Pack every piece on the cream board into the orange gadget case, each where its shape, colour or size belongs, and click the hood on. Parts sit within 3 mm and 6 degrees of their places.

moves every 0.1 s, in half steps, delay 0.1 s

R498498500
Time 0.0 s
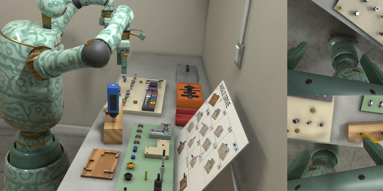C523 R478597550500600500525500403110e462561483 L451592656500600500525500403110e397545704

R498492498500502500500 L497502506
R497480492500508500500 L495508516500498500500
R492464481500516500500 L487520535500494500500
R487450467500526500500 L481534554500490500500
R486444455500534500500 L473544572500488500500
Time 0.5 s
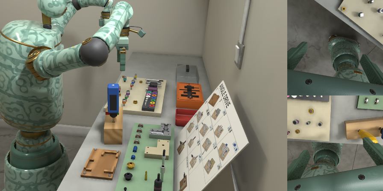C523 R477590546500600500514500401110e459558481 L449597662499600499529500404110e393549708

R487446445500538500500 L469548579500488500500
R488456439500538500500 L464548583500488500500
R488466433498538500500 L462548583502488500500
R490476435498534500500e451492461 L458548583502486500500e433578534
R491484443500530500500 L454546582502486500500
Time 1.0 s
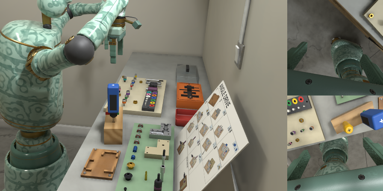C523 R474580530500600500481500402110e448556471 L439609683500600499540499408110e377567718

R494490457500522500500 L450544584502486500500
R497494472498514500500 L451540578502488500500
R499498484498508500500 L454536566502490500500
L461528555502490500500
L470520539
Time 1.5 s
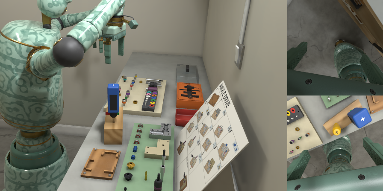C523 R474579524500600500469500405110e444556467 L427620702500600500549500413110e359585720

R498498500 L480512526500496500500
L489506515
hold
L498498502
hold
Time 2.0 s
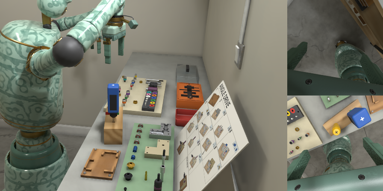C523 R473579524500600500469500405110e444556467 L424622706500600499551499414110e356588719

hold
B501499496
B503497487
B506494474
B510491461
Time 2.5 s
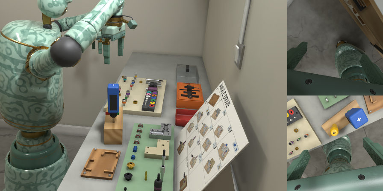C523 R473578519500600500466500406110e441556463 L430621703500600500547499412110e363588718

B512488450
B514486439
B516483430
B518482425
B519481422
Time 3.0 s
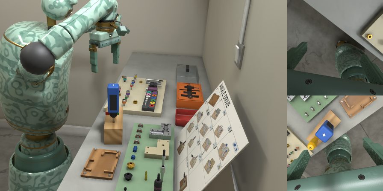C523 R466579489500600500446500416110e423556442 L465621678500600500527500404110e403588708

B518481422
B518481423
B517483427
B516484433
B514486442
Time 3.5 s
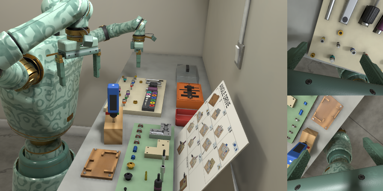C523 R449579457500600500425500434110e395556424 L499621639500600500500500400110e447588685

B511489452
B508492465
B506495478
hold
hold
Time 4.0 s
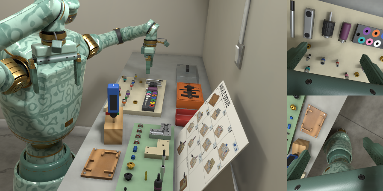C523 R440579445500600500418500443110e382556418 L510621621500600500489500401110e464588672

hold
hold
hold
hold
hold
